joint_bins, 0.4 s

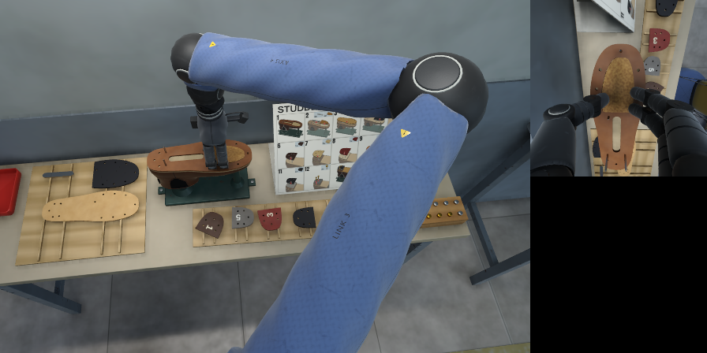R joints 110 42 -120 107 -71 9 -24, 746 -276 995, 0 -2 -100, -100 5 0, 33, tips 0 -27 177, 15 28 178, -15 28 178. Torso joints 755. Base. Camera 197 -320 1898, 45 -7 -89, -12 -99 2

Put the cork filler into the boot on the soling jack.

128 128 128 128 128 128 128 70 128 118 129 128 135 129 128 135 129 128 128 128 128
